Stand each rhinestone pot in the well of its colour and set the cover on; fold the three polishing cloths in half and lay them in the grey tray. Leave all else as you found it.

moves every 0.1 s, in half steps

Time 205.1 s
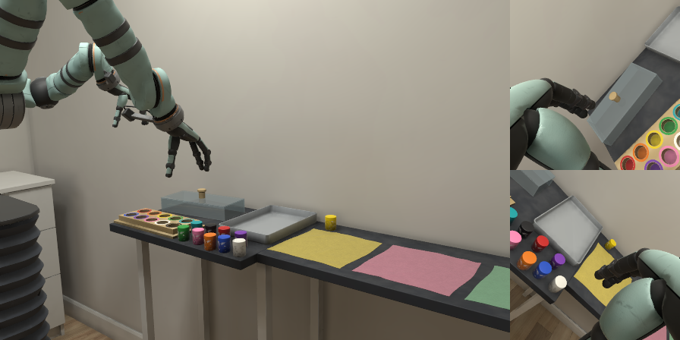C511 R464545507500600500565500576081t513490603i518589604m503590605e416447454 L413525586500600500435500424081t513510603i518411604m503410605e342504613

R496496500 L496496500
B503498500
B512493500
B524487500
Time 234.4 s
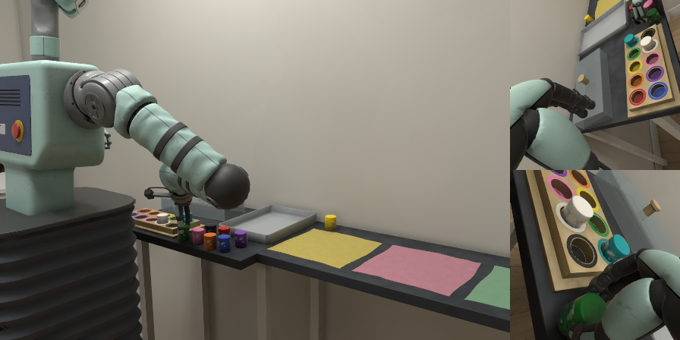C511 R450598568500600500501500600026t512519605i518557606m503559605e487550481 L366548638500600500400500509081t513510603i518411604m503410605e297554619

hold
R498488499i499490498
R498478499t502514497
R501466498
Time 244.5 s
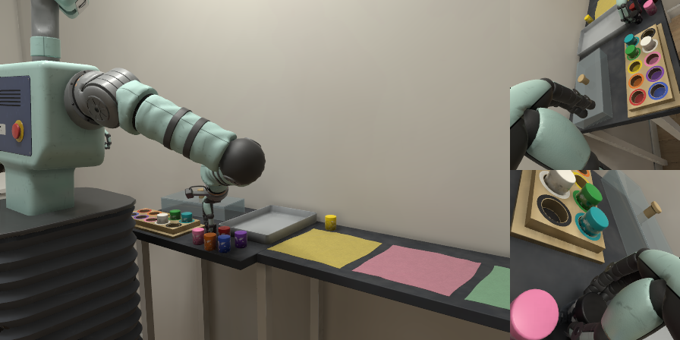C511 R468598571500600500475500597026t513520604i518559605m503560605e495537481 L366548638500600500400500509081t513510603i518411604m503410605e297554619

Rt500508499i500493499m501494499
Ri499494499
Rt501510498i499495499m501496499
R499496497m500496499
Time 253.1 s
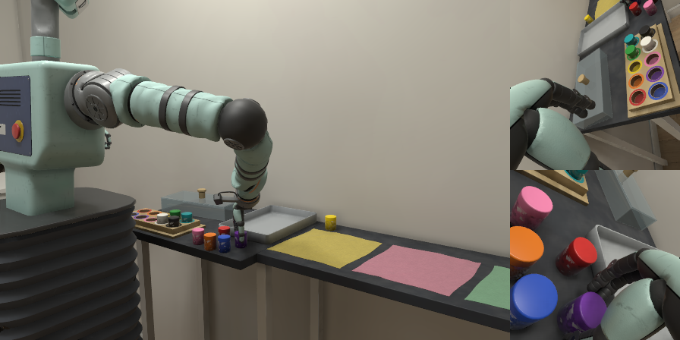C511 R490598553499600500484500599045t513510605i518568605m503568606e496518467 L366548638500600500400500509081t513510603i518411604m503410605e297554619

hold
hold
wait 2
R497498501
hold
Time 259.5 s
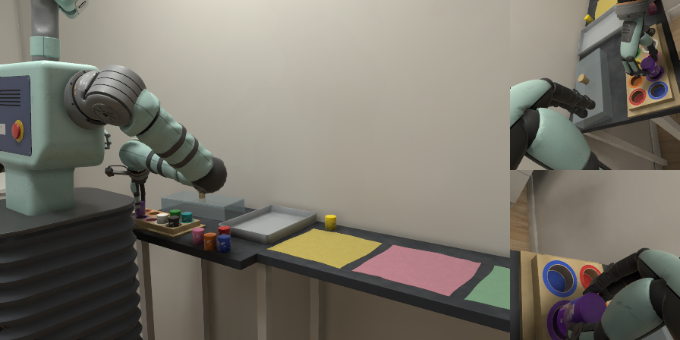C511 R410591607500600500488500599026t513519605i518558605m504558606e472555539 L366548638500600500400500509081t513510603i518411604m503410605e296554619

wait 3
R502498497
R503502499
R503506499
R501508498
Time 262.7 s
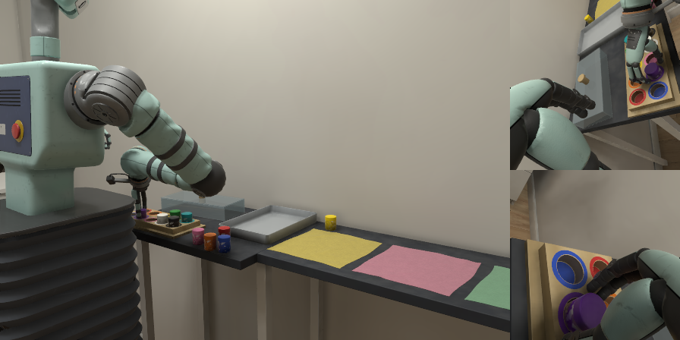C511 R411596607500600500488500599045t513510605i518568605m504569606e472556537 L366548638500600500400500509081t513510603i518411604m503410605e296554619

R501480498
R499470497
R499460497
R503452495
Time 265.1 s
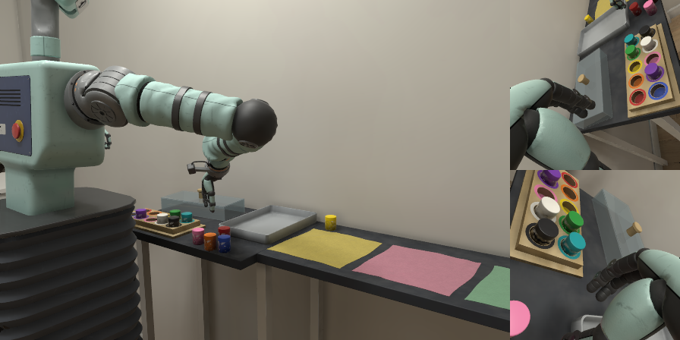C511 R469582569500600500470500595045t513510605i518568605m504569606e501517480 L366548638500600500400500509081t513510603i518411604m503410605e297554619

R548522466
R531538479500498500500
R512548491
R502546497
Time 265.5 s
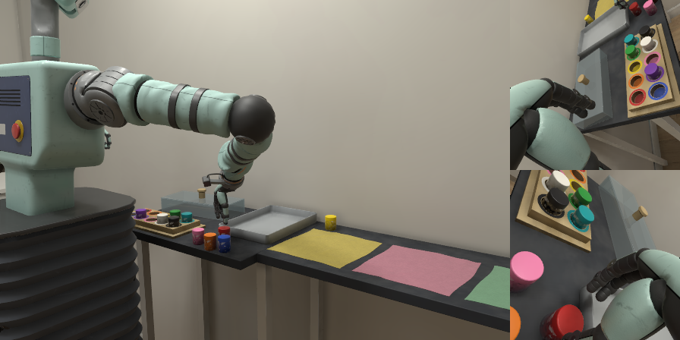C511 R478591563500600500467500594045t513510605i518568605m504569606e500517476 L366548638500600500400500509081t513510603i518411604m503410605e297554619

R498538499
R498526499
R498518499
R499508497
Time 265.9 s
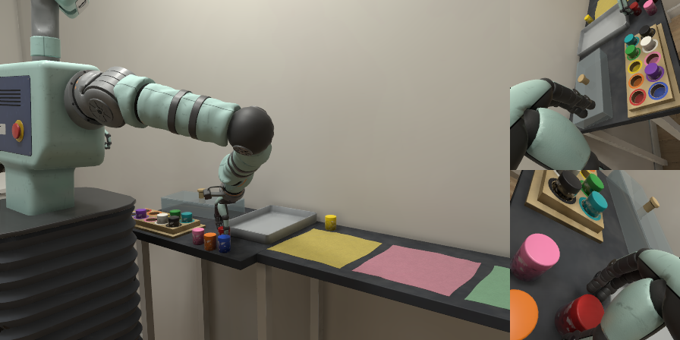C511 R478598563500600500467500594045t513510605i518568605m504569606e499522477 L366548638500600500400500509081t513510603i518411604m503410605e297554619

hold
R498498499
hold
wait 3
R497496501
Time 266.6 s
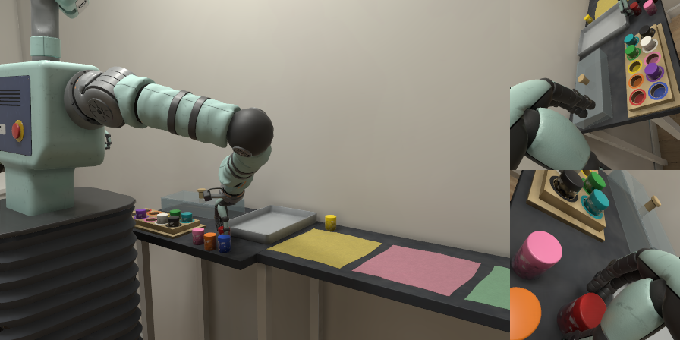C511 R478598563500600500467500594045t513510605i518568605m504569606e499522477 L366548638500600500400500509081t513510603i518411604m503410605e297554619

hold
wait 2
Rt500507500i500495500m500494500
hold
Ri500495500m500494500
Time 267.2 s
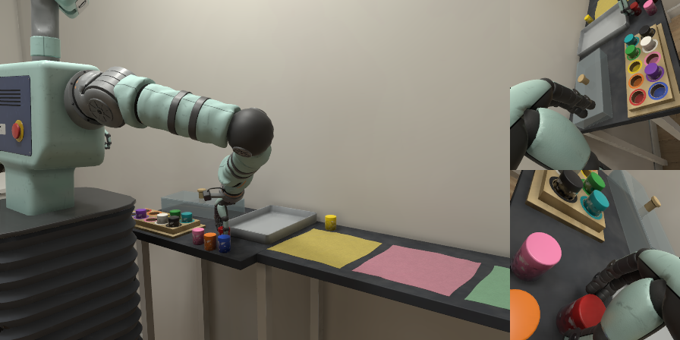C511 R478598564500600500467500594037t513514605i518564605m504564606e499522478 L366548638500600500400500509081t513510603i518411604m503410605e297554619

Rt500505500i500495500m500494500
Rt500505500i500495500m500494500
Rt500506500i500494500m500494500
Rt500501499i500494500m500499499
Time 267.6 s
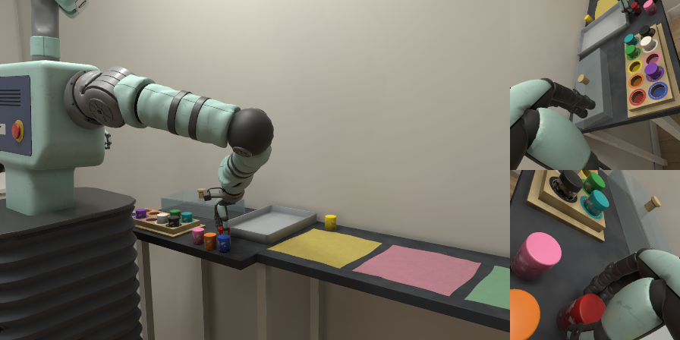C511 R478598564500600500467500594028t513518605i518559606m504559606e499522478 L366548638500600500400500509081t513510603i518411604m503410605e297554619

Rt500503499i500499500m500497499
Rt500509498i499497499m500496498
Rt501515497i499494498m500495499
Rt500513497i499494498
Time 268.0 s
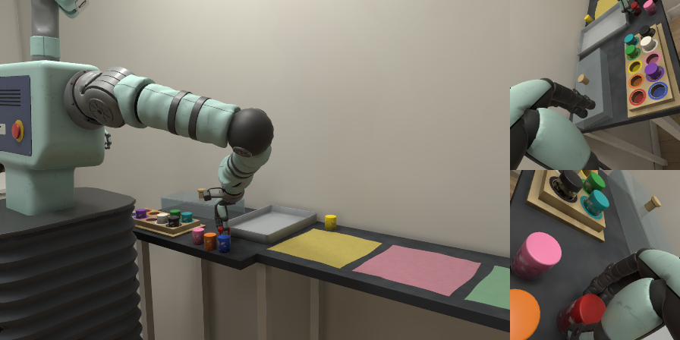C511 R478598564500600500467500594027t513518605i518558606m503559606e499522478 L366548638500600500400500509081t513510603i518411604m503410605e297554619

hold
Rm500495498
Rt500511498
hold
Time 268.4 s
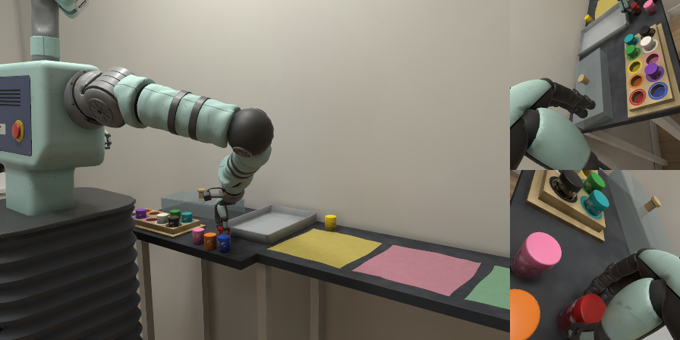C511 R478598564500600500467500594026t513519604i517558605m503559606e499522478 L366548638500600500400500509081t513510603i518411604m503410605e297554619

R498492499
R498484499
R498474499
R499462497
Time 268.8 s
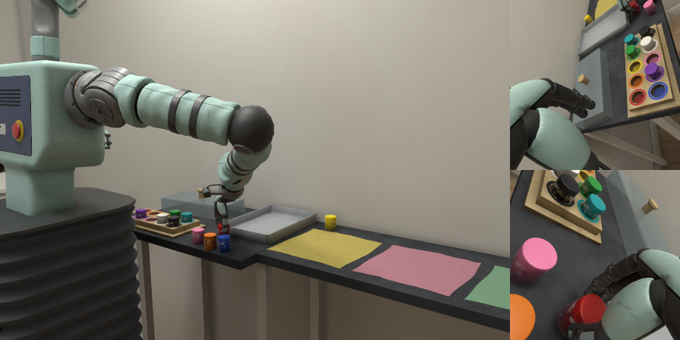C511 R478595564500600500467500594026t513519605i517558605m503559605e500521477 L366548638500600500400500509081t513510603i518411604m503410605e297554619

R499450497
R498442499
R493438505
R479438516
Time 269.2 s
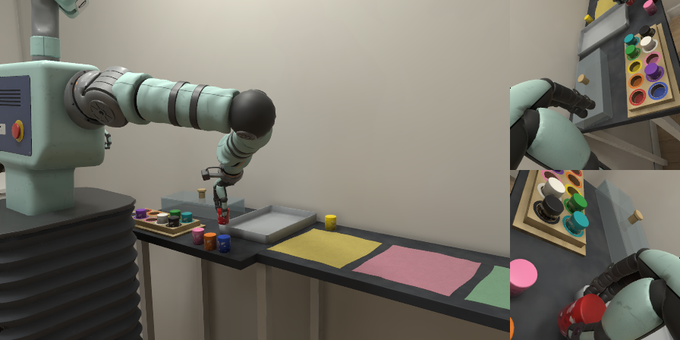C511 R478583564500600500467500594026t513519605i517558605m503559605e501513476 L366548638500600500400500509081t513510603i518411604m503410605e297554619

R465452528500502500500
R452474542500504500500
R444490548500504500500t500513497i500493499m501495499
R441496549500506500500
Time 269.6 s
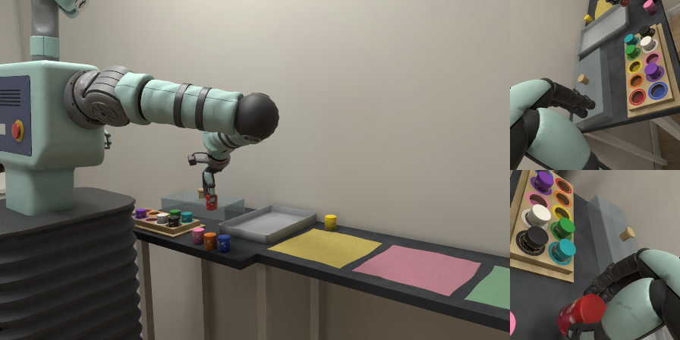C511 R469577571500600500469500595026t513519605i517558605m503559605e502517485 L366548638500600500400500509081t513510603i518411604m503410605e297554619

R441498549
R441498549502504501500t501513497i500493498m500494498
R442496547502506501500t501514497
R441496549501506498500i500492498m500493498
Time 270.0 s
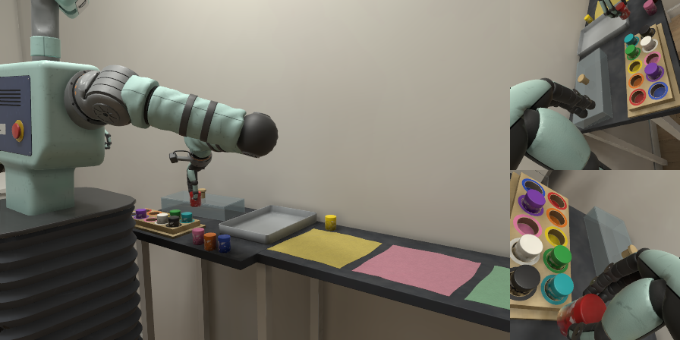C511 R455577584500600500473500596026t512519605i518558605m503559606e502527500 L366548638500600500400500509081t513510603i518411604m503410605e297554619

R441498549501506498500t501515496
R442498547i499492498
R442496547502504501500
R442496547500506500500
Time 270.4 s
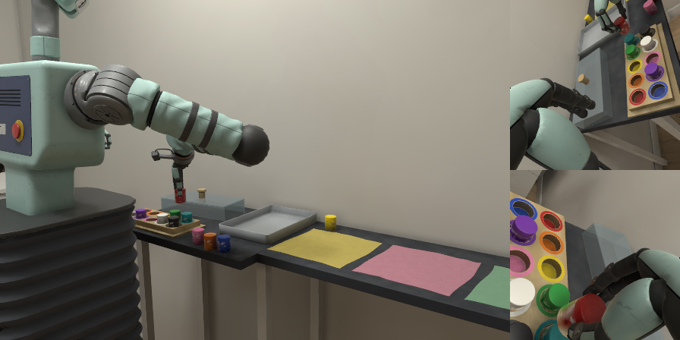C511 R442577595500600500477500597026t512520605i518558605m503559606e497535517 L366548638500600500400500509081t513510603i518411604m503410605e296554619

R442496547500506500500
R442496547502504501500
R442498547503504499500
R444496548503506499500
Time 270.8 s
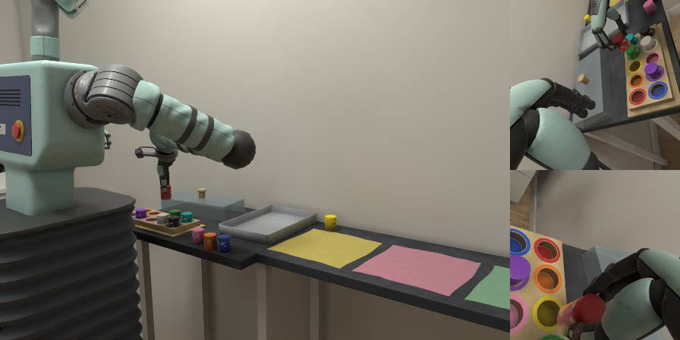C511 R429577606500600500481500598026t512520604i518558605m503559606e489539534 L366548638500600500400500509081t513510603i518411604m503410605e296554619

R444496548502506501500
R443498546500504500500
R443498546500504500500
R444498548502506501500
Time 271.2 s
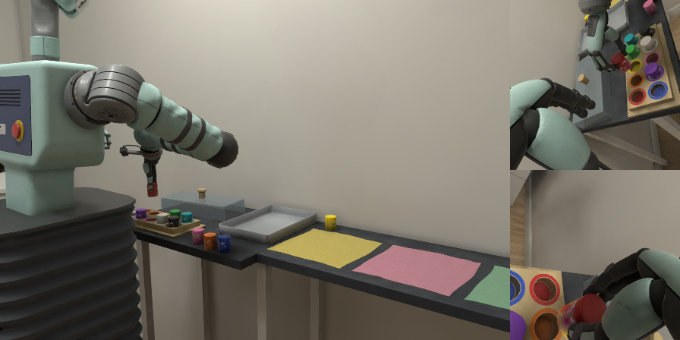C511 R417578618501600499485501599026t512520604i518558605m503559606e478540548 L366548638500600500400500509081t513510603i518411604m503410605e296554619

R451510541
R464528530503504499500
R479540516
R494540503
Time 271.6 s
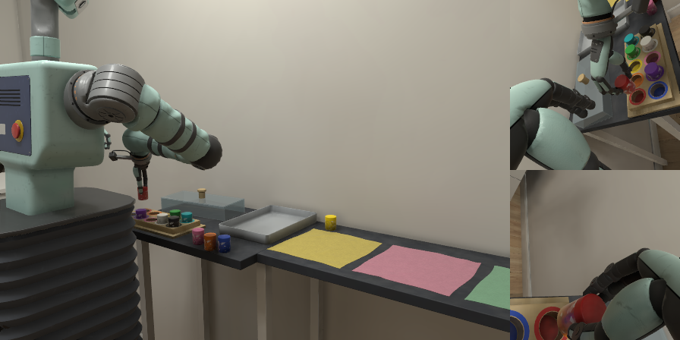C511 R408583625501600500488501599026t512520604i518558605m503559606e468543554 L366548639500600500400500509081t513510603i518411604m503410605e296554619

R501534498
R502526497t502513497i500493498m500494498
R499516497t502511498i500494499
hold
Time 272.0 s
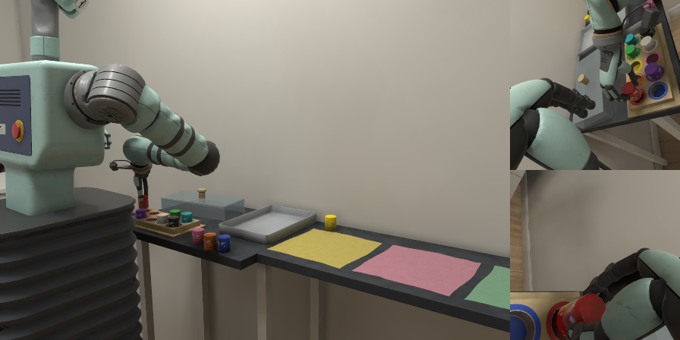C511 R408590625501600500488500599026t513520605i518558605m503559606e467546553 L366548638500600500400500509081t513510603i518411604m503410605e297554619

Rm501495499
R502496497t500511498
hold
hold
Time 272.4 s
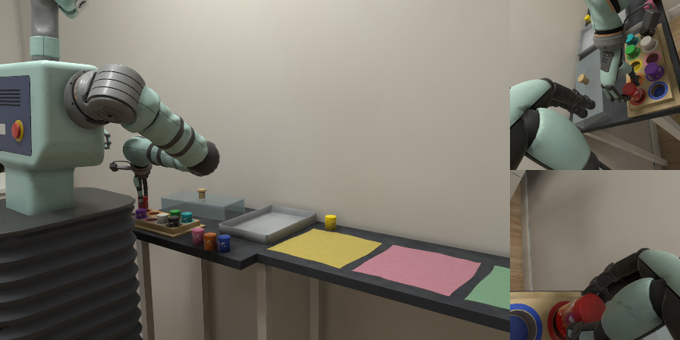C511 R408590625501600500488500599026t514519605i518558606m503559606e467546552 L366548638500600500400500509081t513510603i518411604m503410605e297554619

R504498498
R505502499
R504504500499502502500
R503506499
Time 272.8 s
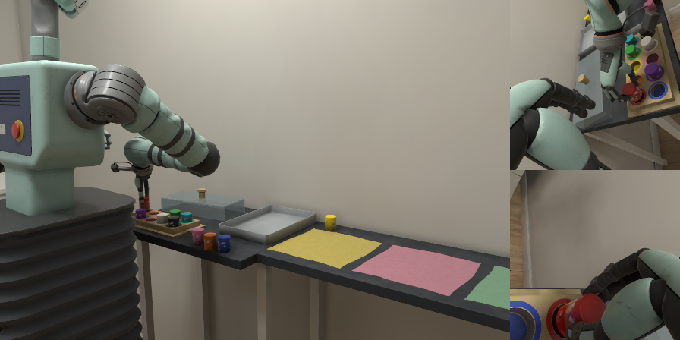C511 R409591625500600500489500599026t513519605i518558606m503559606e467547552 L366548638500600500400500509081t513510603i518411604m503410605e297554619

R499506497
R499508497
R499508497
R500508496
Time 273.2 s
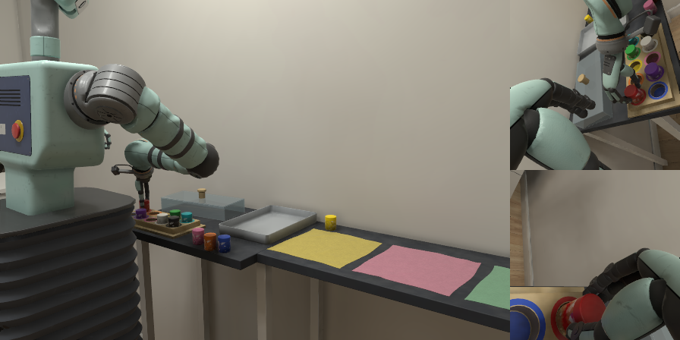C511 R409593625500600499489500599026t513519605i518558606m503559606e467548552 L366548638500600500400500509081t513510603i518411604m503410605e297554619

R502508497
R501506498
R499504497
R499502497
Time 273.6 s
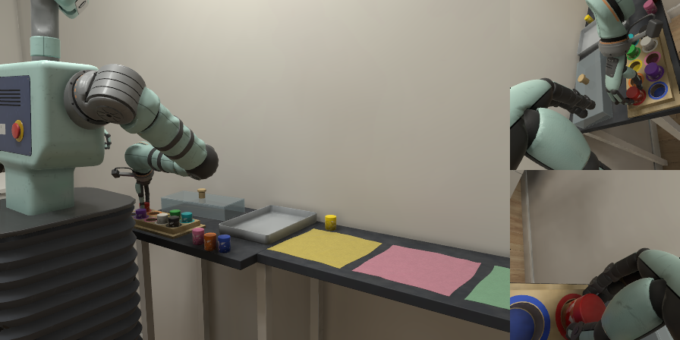C511 R409596625500600500489500599026t513519605i518558606m503559606e466548551 L366548638500600500400500509081t513510603i518411604m503410605e297554619

hold
hold
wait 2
R502496497
hold
